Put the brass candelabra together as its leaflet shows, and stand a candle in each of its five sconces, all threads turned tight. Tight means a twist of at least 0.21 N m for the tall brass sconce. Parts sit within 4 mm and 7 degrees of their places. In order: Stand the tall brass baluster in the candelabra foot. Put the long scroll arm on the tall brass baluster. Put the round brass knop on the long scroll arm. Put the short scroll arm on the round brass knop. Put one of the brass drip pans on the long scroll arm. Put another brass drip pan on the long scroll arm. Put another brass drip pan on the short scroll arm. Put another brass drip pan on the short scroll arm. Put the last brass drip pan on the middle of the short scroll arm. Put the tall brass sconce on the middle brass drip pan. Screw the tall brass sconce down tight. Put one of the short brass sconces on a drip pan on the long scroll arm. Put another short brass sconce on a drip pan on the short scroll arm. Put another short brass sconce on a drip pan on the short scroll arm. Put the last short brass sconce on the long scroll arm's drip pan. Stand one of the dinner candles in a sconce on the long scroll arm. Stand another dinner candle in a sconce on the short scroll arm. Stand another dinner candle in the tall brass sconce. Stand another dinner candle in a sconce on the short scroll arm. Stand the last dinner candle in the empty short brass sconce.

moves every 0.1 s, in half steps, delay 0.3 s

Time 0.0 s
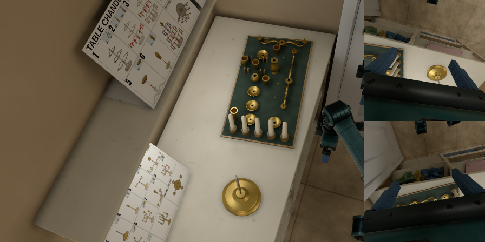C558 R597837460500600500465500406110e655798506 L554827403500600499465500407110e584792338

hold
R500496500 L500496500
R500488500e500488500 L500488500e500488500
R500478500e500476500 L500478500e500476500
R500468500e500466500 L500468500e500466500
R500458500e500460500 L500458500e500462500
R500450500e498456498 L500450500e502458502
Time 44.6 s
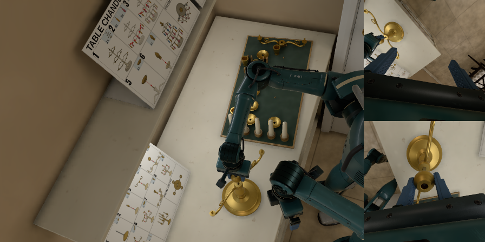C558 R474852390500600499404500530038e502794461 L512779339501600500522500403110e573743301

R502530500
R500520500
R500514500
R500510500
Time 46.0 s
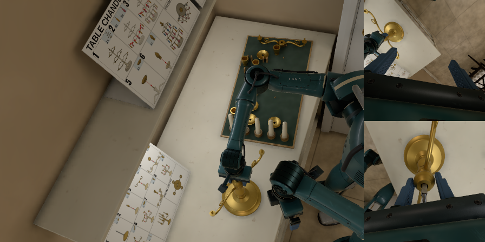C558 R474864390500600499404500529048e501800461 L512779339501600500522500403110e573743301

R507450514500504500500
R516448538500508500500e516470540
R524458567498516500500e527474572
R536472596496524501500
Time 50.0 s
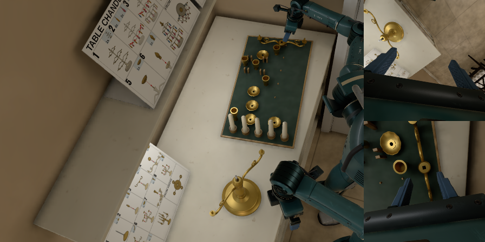C558 R540884576476597508526499597051e602827515 L512779339501600500522500403110e573743301

R485552505e475520503
R487544503e479516501
R491532502
R494520501
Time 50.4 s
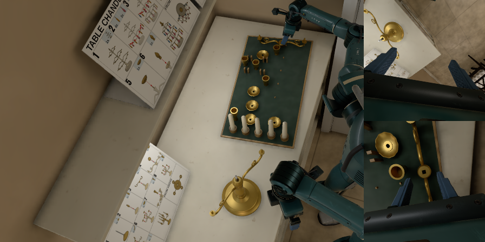C558 R538890577475596508526499597051e599830515 L512779339501600500522500403110e573743301

R496514501
R498512502
R498510502
R498506500
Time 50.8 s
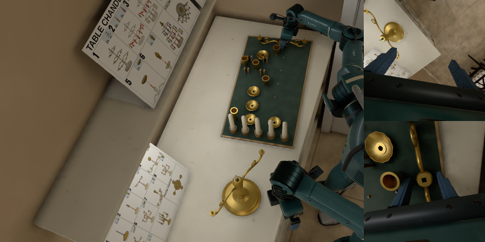C558 R536899578475596508526499597051e595833515 L512779339501600500522500403110e573743301

hold
R500500500
R500500500500502500460
R500500500500502500460
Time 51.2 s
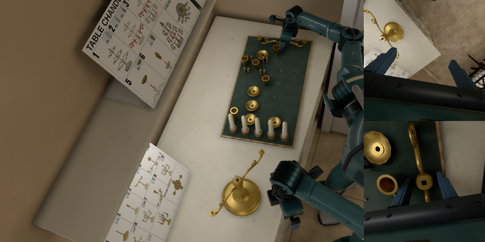C558 R535901578475596508526499597051e594833515 L512779339501600500522499403110e573743301

R500502500500500500460
R500502500500500500464
hold
hold
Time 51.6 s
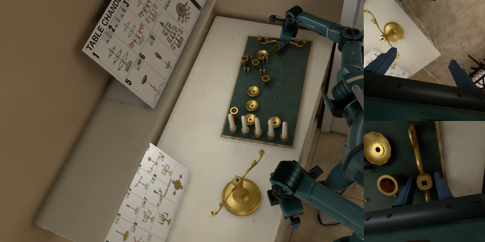C558 R535901578475596508527499596036e594833515 L512779339501600500522499403110e573743301

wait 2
R500476500500498500500
R499448496
R492420482500492500500e524472501
R487404464500486500500e529474498
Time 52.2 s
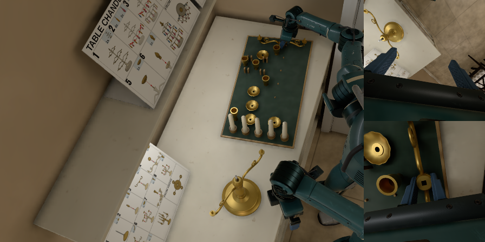C558 R535902578475596508527499596026e594834515 L512779339501600500522500403110e573743301

R478402442500476500500e531476497
R474410424500470500500e530482494
R469420411498464500500
R467430402498460500500
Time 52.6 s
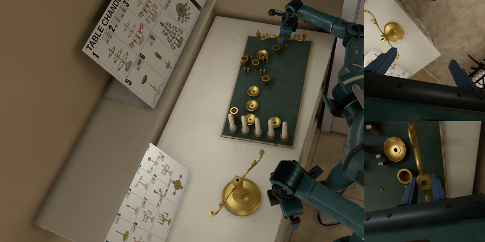C558 R534886574474596507521499598026e599828516 L512778339501600500522499403110e573743301

R464440396500458500500e508488500
R463446391498456502500e498498502
R461452389498454502500e491498504
R461456389498454500500e482494508
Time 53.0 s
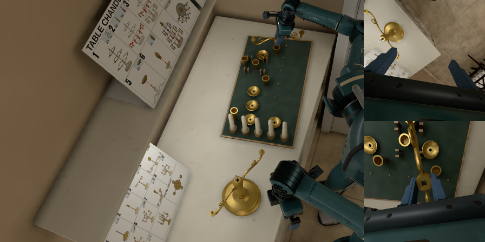C558 R527869555474597500495499600026e605824515 L512779339501600500522499403110e573743301

R462460387500452500500e471492512
R460464385500452500500e464490514
R461468383498452500500e455488517
R461470383498452502500e447486517
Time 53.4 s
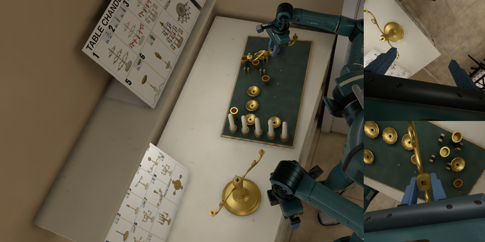C558 R519858531476597491462499592026e603823516 L512779339501600500522499403110e573743301

R460472385498452502500e437484517
R460472385500452500500e427480516
R462476385500452500500e417474512
R462478385498452500500e410470508
